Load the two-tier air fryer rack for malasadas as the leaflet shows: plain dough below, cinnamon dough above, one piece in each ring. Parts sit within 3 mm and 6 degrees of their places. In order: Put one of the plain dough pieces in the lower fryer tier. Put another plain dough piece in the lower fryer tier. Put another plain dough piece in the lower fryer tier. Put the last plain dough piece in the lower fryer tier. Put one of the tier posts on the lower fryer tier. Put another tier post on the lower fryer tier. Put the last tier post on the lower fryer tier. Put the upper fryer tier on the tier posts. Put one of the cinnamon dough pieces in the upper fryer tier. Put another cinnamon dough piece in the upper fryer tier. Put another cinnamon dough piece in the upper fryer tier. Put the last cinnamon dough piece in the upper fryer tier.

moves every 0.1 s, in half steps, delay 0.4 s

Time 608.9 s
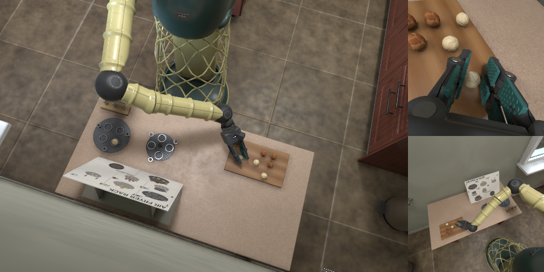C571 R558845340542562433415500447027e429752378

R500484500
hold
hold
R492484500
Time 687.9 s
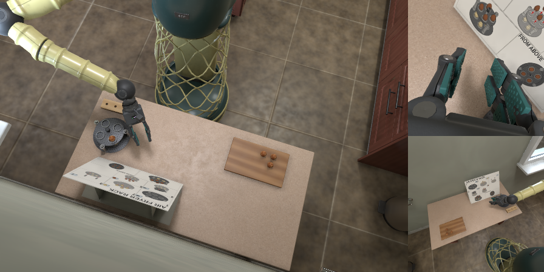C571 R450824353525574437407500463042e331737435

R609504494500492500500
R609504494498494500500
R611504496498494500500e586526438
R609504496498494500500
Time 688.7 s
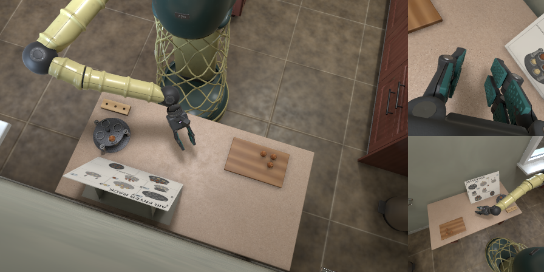C571 R498826350531573439411500454042e365746401

R607504495498494500500
R609504496498494500500
R609504496500494500500
R609504496500494500500e592520480
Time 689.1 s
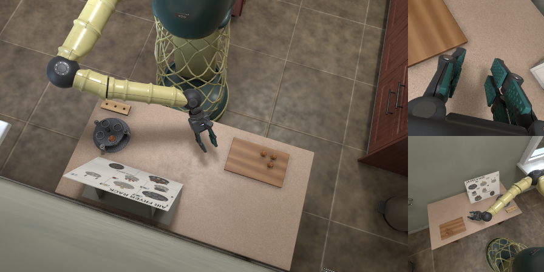C571 R522827349534573441413500451042e386750389

R607502493498494498500e595520485
R607504495498494498500e597514487
R607504495498494500500e596512491
R607508495498494500500
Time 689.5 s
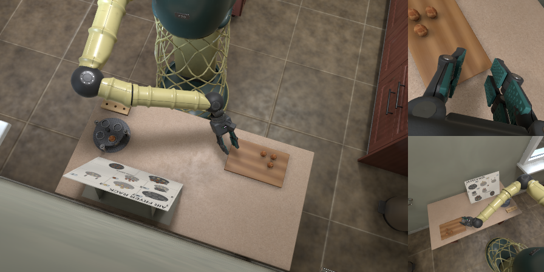C571 R546828347536573442415500447042e407752382

R601516494498494498500
R589526496498494498500
R558532497500496500500
R529534500500496500500
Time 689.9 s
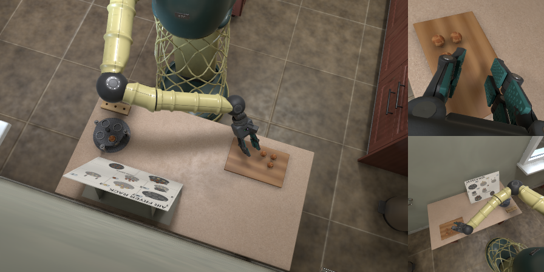C571 R570829346539573443418500443042e429756379

R506522499
hold
R498500500
hold
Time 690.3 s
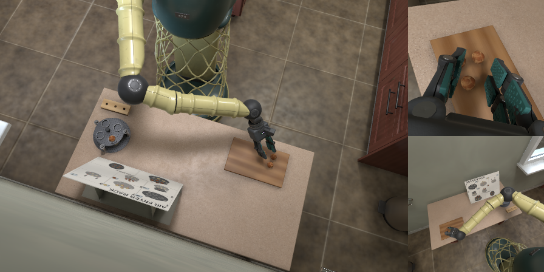C571 R586835345541573445420500441042e447760380

hold
hold
R498500500
R498500502
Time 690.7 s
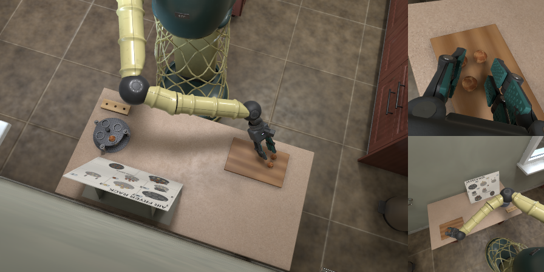C571 R587837345542572445420500440042e448762380

hold
hold
hold
R498516502
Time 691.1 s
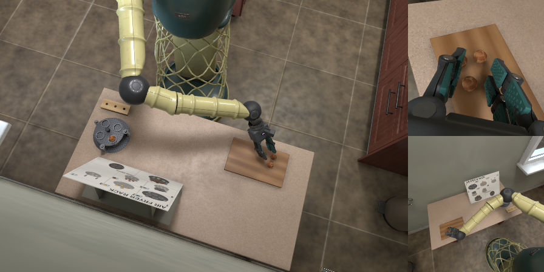C571 R587837345542572445420500440042e448762380

R498530502
R498534502
R500528500
R500516500
hold
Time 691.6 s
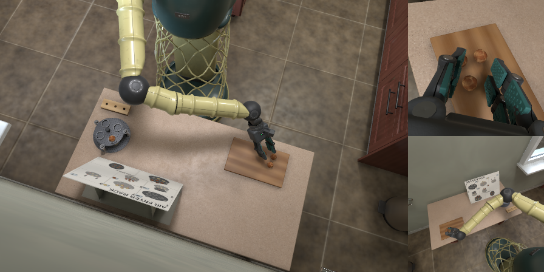C571 R586839345542572445420500440042e448763380

hold
R500498502500500500485
hold
R500500500
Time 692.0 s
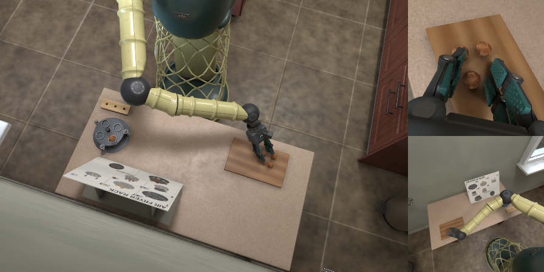C571 R586845345542572445420500440042e448766381

hold
hold
hold
hold
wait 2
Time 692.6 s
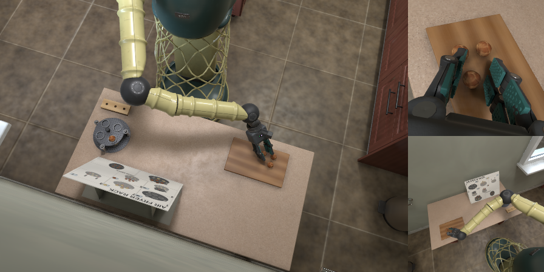C571 R586845345542572445420500440030e448766381

hold
hold
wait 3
R500486500
R500474500
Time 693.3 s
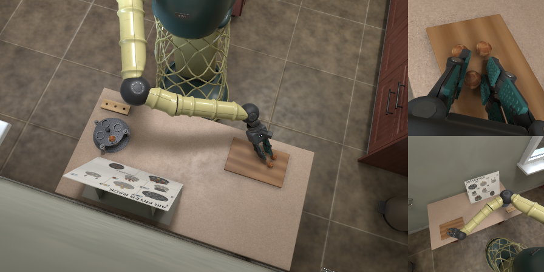C571 R586845345542572445420500440027e448766381

R500470500
R500474500
R500484500
hold
hold
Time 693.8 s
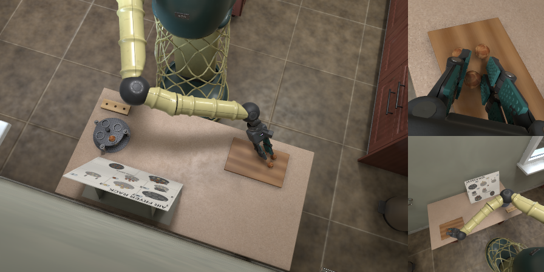C571 R586841345542572445420500440027e448765381

R492482500
R477464502500502500500
R446460503500510500500
R416468503500520500500
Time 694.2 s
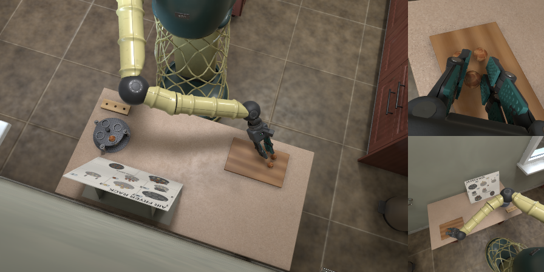C571 R586838345542572445420500440027e447762380

R399478506500524500500
R393486507500524500500
R393490507500526500500
R391490506500526500500
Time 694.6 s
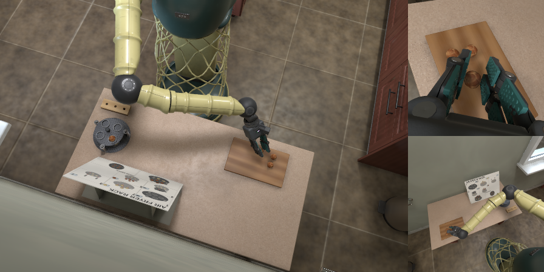C571 R578832346539572442417500444027e442759379

R391492506500526502500
R391494504502526502500
R391494506502526500500
R391492506500526500500
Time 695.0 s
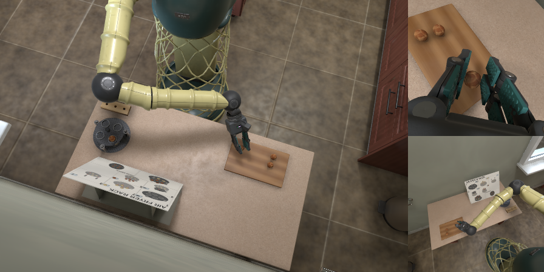C571 R554828348528572436408500460027e424758380

R391492506500526502500
R391494506500528502500
R391494506500528502500
R391494506502526502500
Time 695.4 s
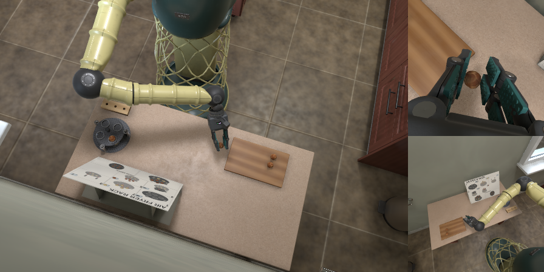C571 R530826349516572432402501478027e407757383

R389492506502526502500e424498534
R388492508500526500500
R390492508500526500500
R391492506500528502500
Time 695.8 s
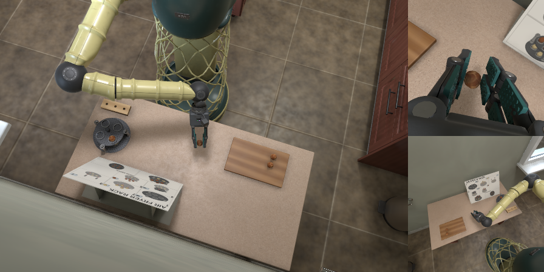C571 R507824351502572430400500497027e391756388

R391492506500528502500
R391492506502526502500
R390492508502526502500
R390492508500526500500
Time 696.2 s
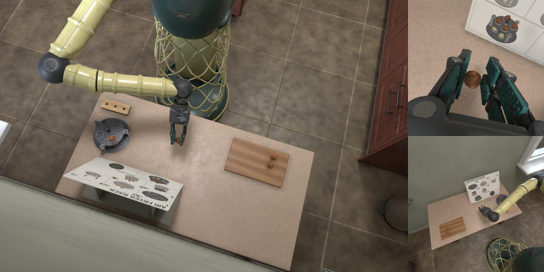C571 R483823353490572431401501516027e374755397

R390492508500526500500e433494558
R391492506500526502500e437496559
R391492506500526502500
R392492509500526500500
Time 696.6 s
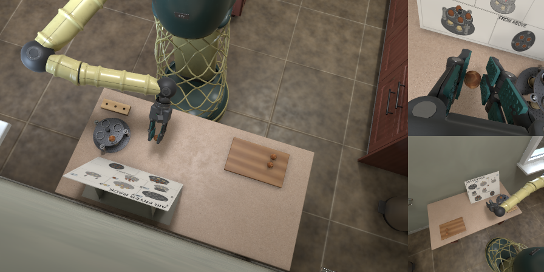C571 R459821355476572435406500535027e359753407

R392492509502526500500
R392494509502526502500
R392498509500526502500
R394506509500526500500e457496563
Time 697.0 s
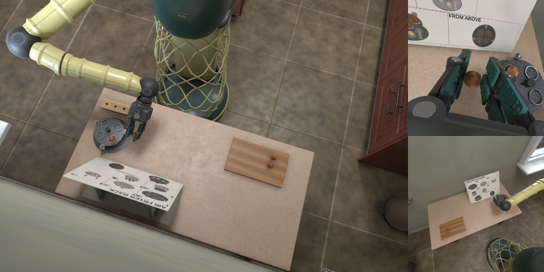C571 R435819357464572440414501552027e344751420

R400518508500524500500e464504558
R413532507500522502500e475510544
R444540505500518502500e489516522
R475538503500512500500
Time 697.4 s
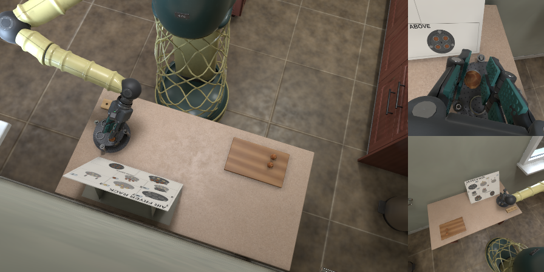C571 R411818359454572449426500567027e333748434

R494520501500506500500
R502506500
hold
hold
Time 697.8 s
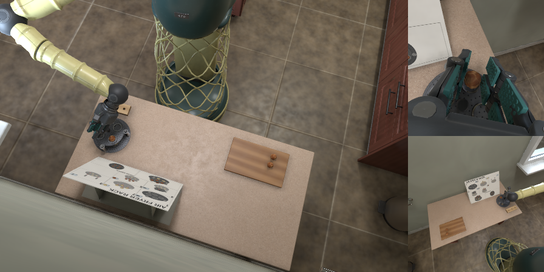C571 R395825360446572456437500578027e327750444

hold
hold
R502498500
R504498501
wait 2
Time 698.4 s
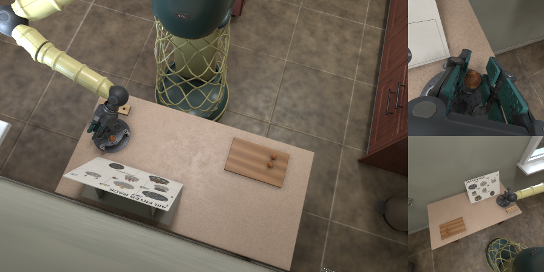C571 R395827360446572457438500579027e327751443

hold
R499512504
R499524506
R499528504
R502524500
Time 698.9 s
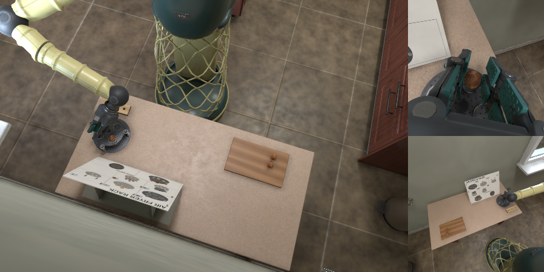C571 R395827360446572457438500579027e327751443

R502514500
R502504502
hold
hold
